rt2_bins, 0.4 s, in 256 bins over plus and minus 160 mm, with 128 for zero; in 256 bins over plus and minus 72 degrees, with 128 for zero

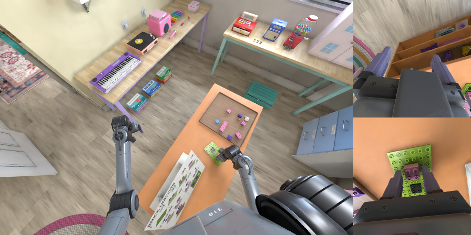R 172 -354 821, 0 0 -100, -28 96 0, 44. L 529 154 959, 0 0 -100, 0 -100 0, 94. Base. Camera 215 -23 1731, 37 -16 -92, -39 -92 0

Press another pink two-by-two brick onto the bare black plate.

0 157 100 146 127 131 143 135 128 128 128 128 128 128 0 128 128 128
